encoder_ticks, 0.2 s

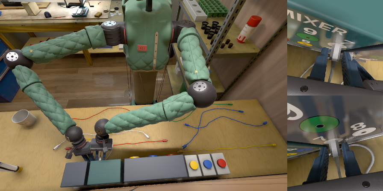R joints 94 66 -124 108 -125 24 -110, 789 -394 1021, 57 31 -76, 2 -93 -36, 25. L joints 95 -3 -115 89 -126 58 -64, 787 -318 1093, 58 -20 -79, 2 -97 26, 25. Torso joints 886. Base. Camera 928 -90 1909, -57 4 -82, 5 100 2
3120,2801,643,3279,630,2321,791,25,3132,2020,745,3058,609,2712,1317,25,886,0,0,2048

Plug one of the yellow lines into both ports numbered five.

3124,2803,641,3281,637,2323,785,30,3134,2021,746,3062,611,2714,1317,30,886,0,0,2048
